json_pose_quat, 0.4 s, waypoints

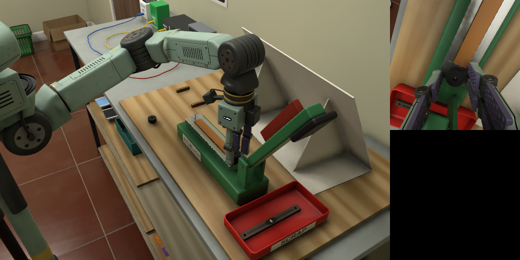R 501 -431 108, 0 0 -100, 100 2 0, 37. Camera -28 -731 638, 62 49 -61, 60 -80 -3
{"arm": {"position": [0.501, -0.431, 0.108], "rotation": [0.000, -0.699, -0.715, 0.000], "gripper": 0.037}}

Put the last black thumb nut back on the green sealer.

{"arm": {"position": [0.502, -0.428, 0.125], "rotation": [0.001, -0.677, -0.736, 0.000]}}
